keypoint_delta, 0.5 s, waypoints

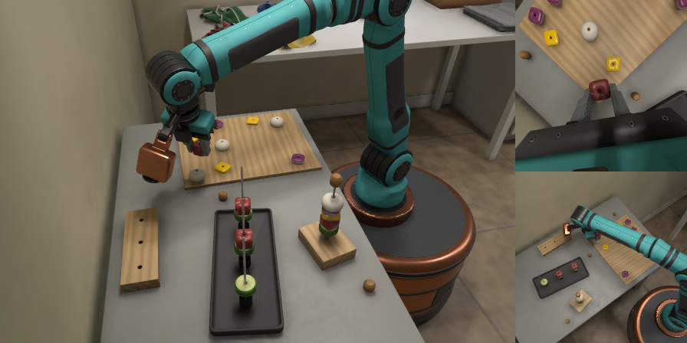R -143 557 783, 10 95 29, 94 1 -34, 31. Camera 660, 0 63 78, 100 0 0

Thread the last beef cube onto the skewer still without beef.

R517460398541500497511500471
